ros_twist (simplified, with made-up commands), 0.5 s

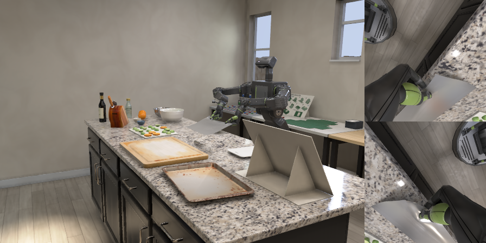R 533 -122 63, 90 31 -30, -30 -7 -95, 0, tips 15 43 126, 16 56 127, 7 44 68, -10 42 60, -22 40 55. L 537 122 62, 91 -30 -29, 28 -7 96, 0, tips 15 -40 126, 16 -53 126, 6 -44 67, -10 -41 60, -21 -41 54. Base. Camera 1943 2178 534, -43 -88 -18, -90 44 0

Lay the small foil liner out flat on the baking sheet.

right_twist: {linear: {x: -0.009, y: 0.000, z: 0.206}, angular: {x: -0.01, y: 0.41, z: 0.00}}
right_gripper: {position: 0.001}
right_thumb: {thumb_x: 0.000, thumb_y: 0.000, thumb_z: 0.000}
right_index: {index_x: 0.000, index_y: 0.000, index_z: 0.000}
right_middle: {middle_x: 0.000, middle_y: 0.000, middle_z: 0.000}
right_ring: {ring_x: 0.000, ring_y: 0.000, ring_z: 0.000}
right_little: {little_x: 0.000, little_y: 0.000, little_z: 0.000}
left_twist: {linear: {x: -0.013, y: -0.001, z: 0.207}, angular: {x: -0.01, y: 0.43, z: -0.01}}
left_gripper: {position: 0.000}
left_thumb: {thumb_x: 0.002, thumb_y: -0.002, thumb_z: -0.001}
left_index: {index_x: 0.000, index_y: 0.000, index_z: 0.000}
left_middle: {middle_x: 0.000, middle_y: 0.000, middle_z: 0.000}
left_ring: {ring_x: 0.000, ring_y: 0.000, ring_z: 0.000}
left_little: {little_x: 0.000, little_y: 0.000, little_z: 0.000}
cmd_vel: {linear: {x: 0.000, y: 0.000}, angular: {z: 0.000}}
